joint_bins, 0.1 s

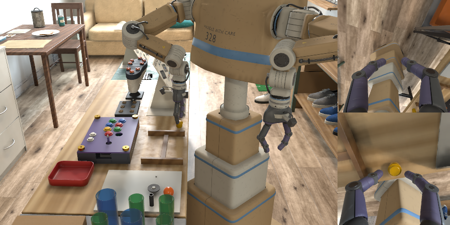R joints 76 11 -123 128 -69 -33 -9, 177 -168 47, 0 0 -100, -83 -56 0, 46, tips 0 -31 146, 0 31 147. L joints 101 68 -114 137 -77 -8 -45, 246 369 162, 0 0 -100, 93 -37 0, 32, tips 0 24 146, 0 -24 147. Torso joints 590. Base. Camera 1116 912 749, -57 -70 -43, -77 64 -2

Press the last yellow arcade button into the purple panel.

126 129 127 125 130 126 124 92 128 128 128 128 128 128 128 128 128 128 128 128 128 65 128 128 128 128 128 128 128 128 128 128
